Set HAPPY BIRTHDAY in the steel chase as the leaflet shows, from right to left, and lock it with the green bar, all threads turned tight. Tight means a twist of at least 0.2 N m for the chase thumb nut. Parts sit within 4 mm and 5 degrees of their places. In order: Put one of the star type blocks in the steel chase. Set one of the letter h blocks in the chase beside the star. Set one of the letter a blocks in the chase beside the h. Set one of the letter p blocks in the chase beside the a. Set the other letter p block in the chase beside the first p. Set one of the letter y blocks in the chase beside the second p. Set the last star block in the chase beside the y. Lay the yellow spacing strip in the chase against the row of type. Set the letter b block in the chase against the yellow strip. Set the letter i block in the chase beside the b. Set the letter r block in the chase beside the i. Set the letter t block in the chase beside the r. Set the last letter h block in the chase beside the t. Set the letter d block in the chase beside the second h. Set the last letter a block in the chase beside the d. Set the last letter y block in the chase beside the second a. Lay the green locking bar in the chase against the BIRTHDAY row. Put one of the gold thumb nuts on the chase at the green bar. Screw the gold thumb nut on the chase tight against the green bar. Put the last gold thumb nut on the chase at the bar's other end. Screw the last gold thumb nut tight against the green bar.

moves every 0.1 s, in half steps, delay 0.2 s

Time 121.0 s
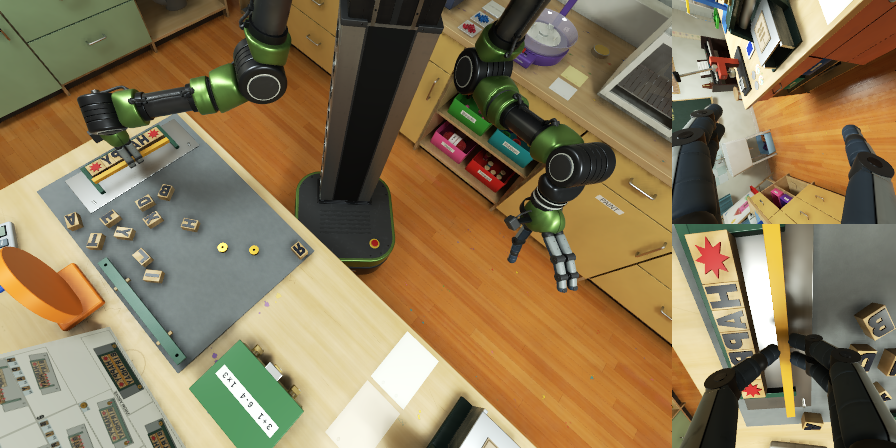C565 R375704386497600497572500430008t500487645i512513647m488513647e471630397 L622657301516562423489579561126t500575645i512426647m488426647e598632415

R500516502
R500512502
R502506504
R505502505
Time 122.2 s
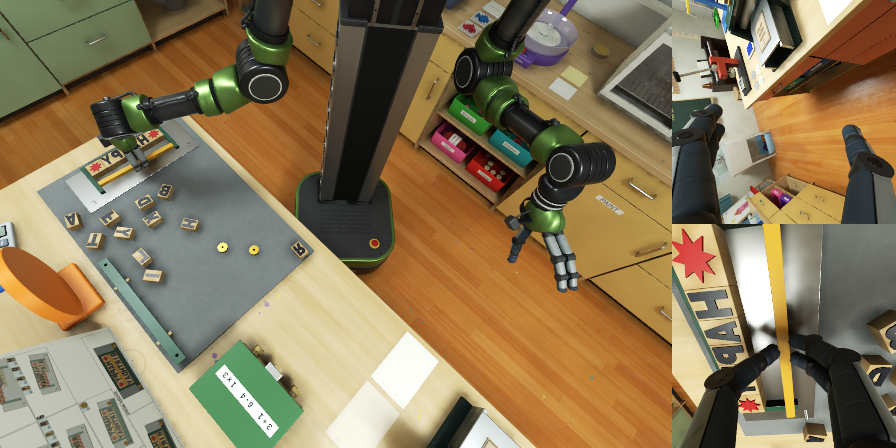C565 R376710387495600496572501430008t500487645i512513647m488513647e471630397 L622657301516562423489579561126t500575645i512426647m488426647e598632415

R500508500505500495500
R498508500505500495500
hold
hold
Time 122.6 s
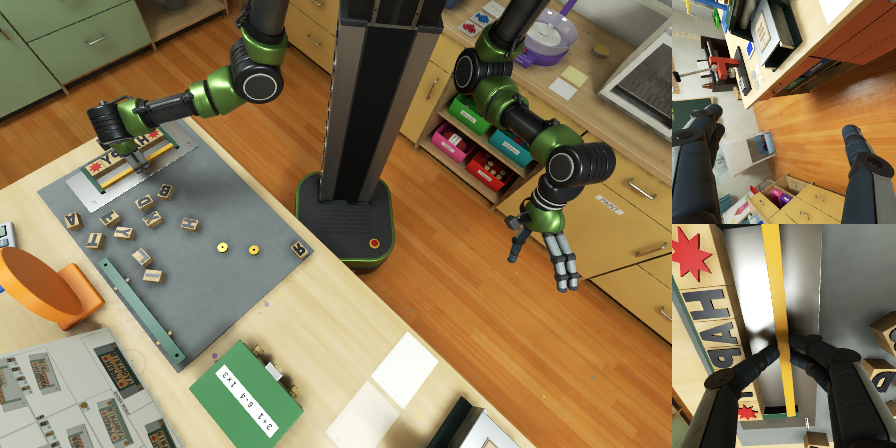C565 R376712387499600499572500430008t500487645i512512647m488513647e468629396 L622657301516562423489579561126t500575645i512426647m488426647e598632415

hold
hold
R502498502
hold
R504498501
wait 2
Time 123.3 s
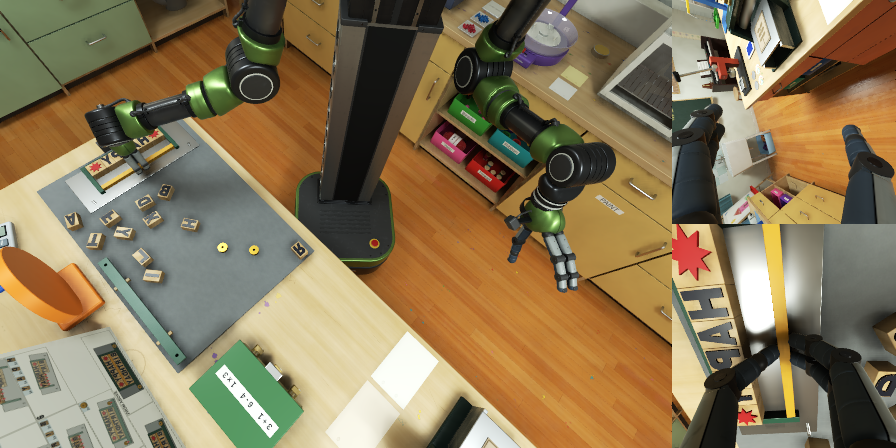C565 R376713387500600501572501430008t500487645i512512647m488512647e467629395 L622657301516562423489579561126t500575645i512426647m488426647e598632415

hold
Rt500505498i500494497m500493497
Rt500502499i500498499m500498499
Rt500499500i500501500m500501500
Rt500498500i500503500m500503500
Rt500497500i500504500m500504500
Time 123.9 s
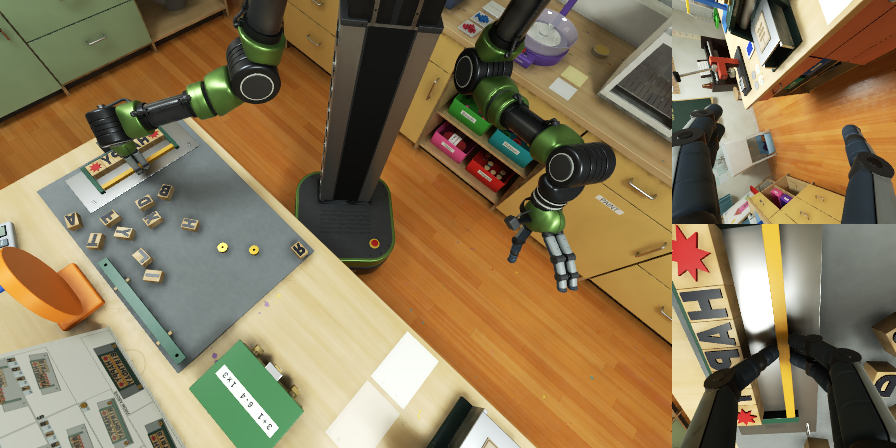C565 R376713386500600501572501430009t500487645i512512647m488512647e467629395 L622657301516562423489579561126t500575645i512426647m488426647e598632415

Rt500497500
Rm500503500
Rm500501500
hold
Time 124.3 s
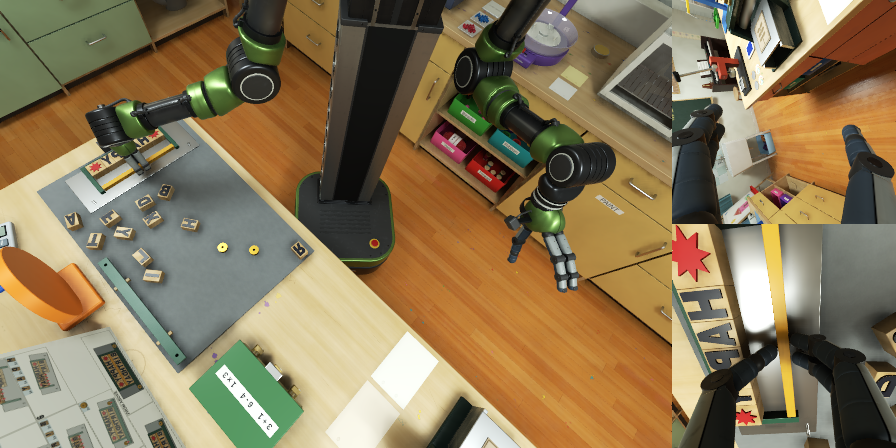C565 R376713387500600501572501430015t500484645i512516647m488516647e467629395 L622657301516562423489579561126t500575645i512426647m488426647e598632415

hold
R504490499505500507500t500491500i500508500m500508500
R506482497512500515500t500485500i500514500m500514500
R506476497521500524500t500487500
R504474499528500529500
R504480501530500532500
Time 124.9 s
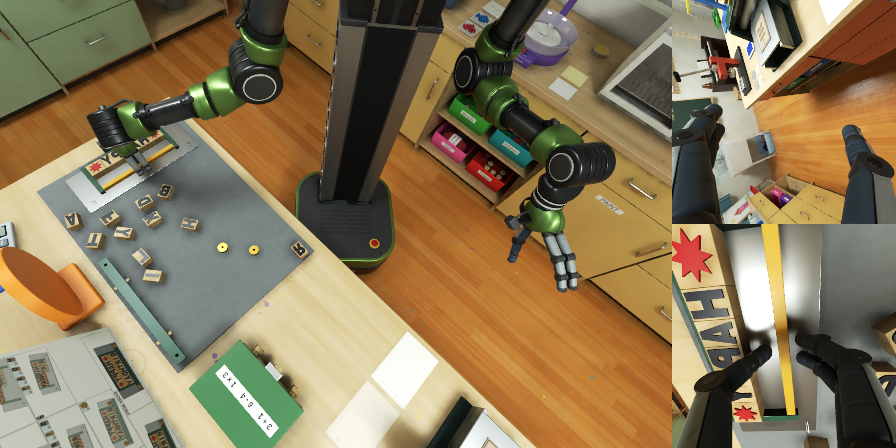C565 R376712386498600502572503430025t500478645i512520647m488521647e469630396 L622657301516562423489579561126t500575645i512426647m488426647e598632415

R499486504530500532500
R495496507528500531500
R491504507523500525500
R493508507516500516500
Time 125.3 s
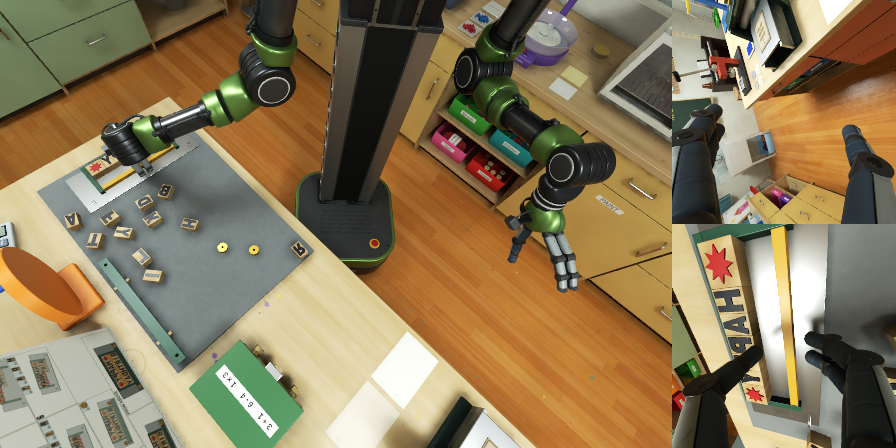C565 R376708387479596520568529433046t500468645i512531647m488531647e475631395 L622657301516562423489579561126t500575645i512426647m488426647e598632415

R495510507
R495508509
R494504513
R488502516
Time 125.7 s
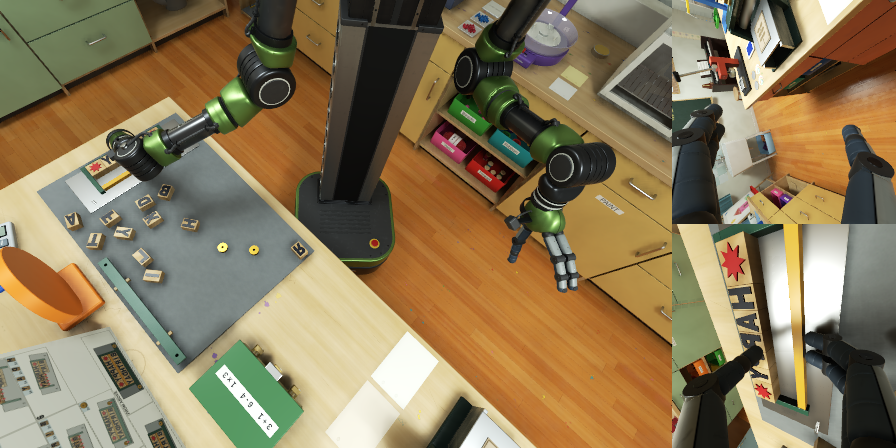C565 R374709388468590530564544437046t500468645i512531647m488531647e474630394 L622657301516562423489579561126t500575645i512426647m488426647e598632415

R484500520
R482498520
R480498521
R480498521
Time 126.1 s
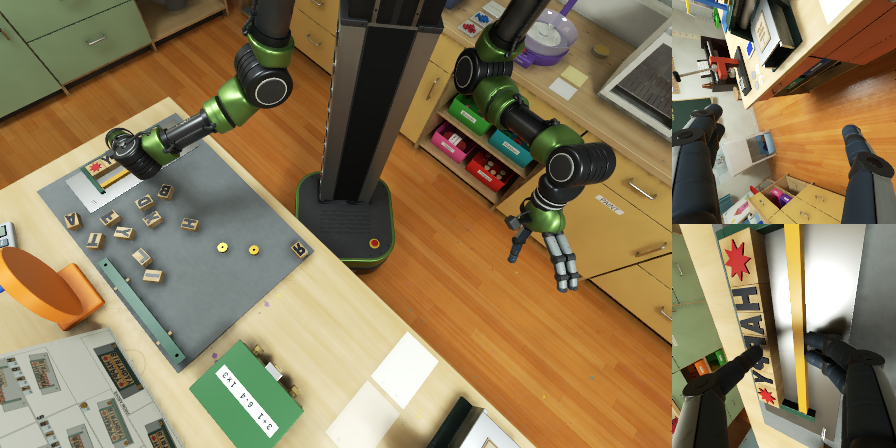C565 R372710390468590531564544437046t500468645i512531647m488531647e472630394 L622657301516562423489579561126t500575645i512426647m488426647e598632415

R482498520
R484498520
R486498518
R490498513
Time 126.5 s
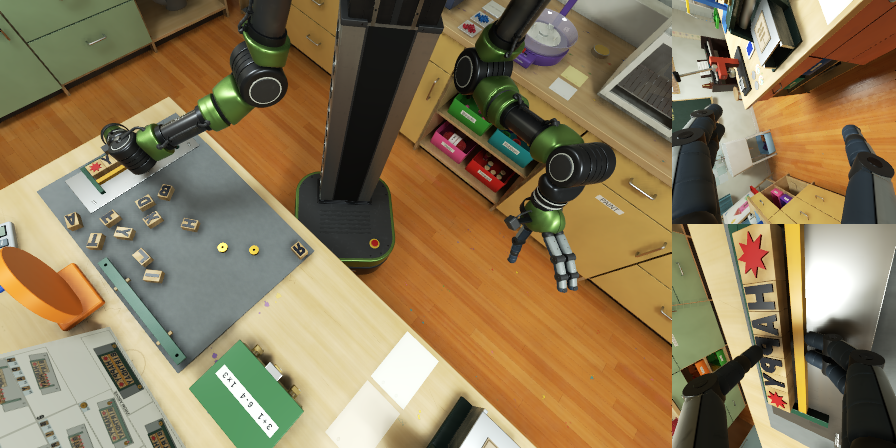C565 R369710393468590531564544437046t500468645i512531647m488531647e470630394 L622657301516562423489579561126t500575645i512426647m488426647e598632415

R493498509
hold
Rm500497499
Ri500496499
